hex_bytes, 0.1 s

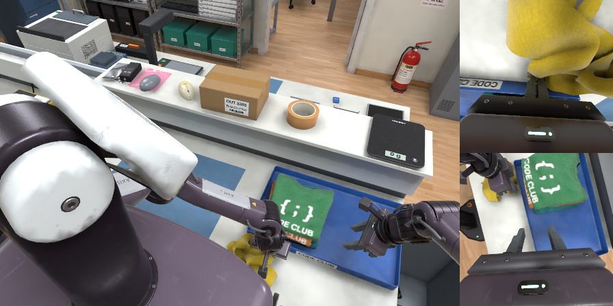R 326 779 436, -32 88 36, 55 -14 83, 48. L 128 959 492, 14 94 31, -92 0 40, 2. Base. Camera 975, -1 72 70, 100 1 0

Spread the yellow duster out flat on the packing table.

7FE7FB7FE80A80B8078F87F58027C7800800800F57800800800
